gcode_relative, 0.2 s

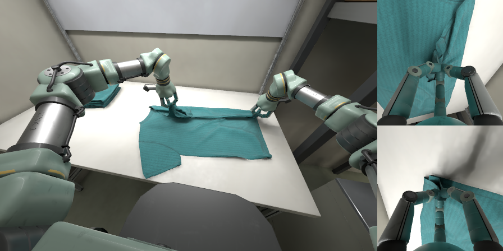R 718 -261 57, 37 0 -93, -88 32 -35, 1, tips 0 -10 143, 8 3 142, -8 3 142. L 639 220 109, 25 0 -97, 74 65 19, 0, tips 0 7 143, 6 -1 142, -4 -2 141. Base. Camera 108 16 499, 70 14 -70, 19 -98 0

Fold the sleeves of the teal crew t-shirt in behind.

T1 G91 G1 X7.3 Y-1.0 Z4.2 A0.4 B-2.1 C-1.0 S22.2
T2 G91 G1 X17.2 Y2.0 Z16.6 A0.8 B-4.4 C-2.2 S27.5
